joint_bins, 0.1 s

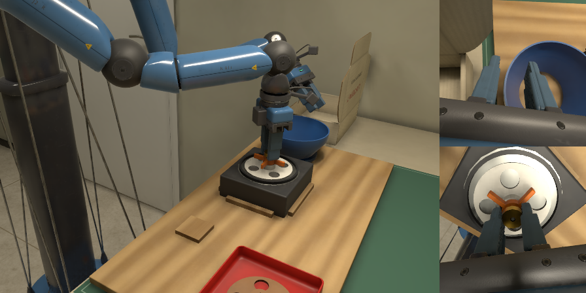R joints -42 43 55 0 -98 168, 520 186 125, 0 0 -100, 81 -58 0, 25. L joints 48 8 102 39 -81 127, 508 487 149, 73 -11 -67, -15 -99 0, 35. Torso joints 767. Base. Camera 882 -565 557, -50 74 -46, 82 57 2

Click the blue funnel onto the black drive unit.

128 128 128 128 128 128 97 128 128 128 128 128 128 94 128 128 128 128
